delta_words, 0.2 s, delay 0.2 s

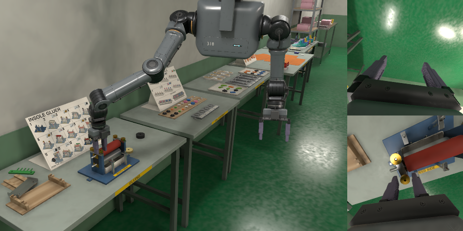R -345 753 1361, 0 100 0, 68 0 74, 36. L 435 580 1180, -2 94 -35, 95 -9 -30, 94. Base. Camera 908, 1 38 92, 100 -2 0

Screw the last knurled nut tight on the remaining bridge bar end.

R right 0 ccw 33 L right 0 B500500500
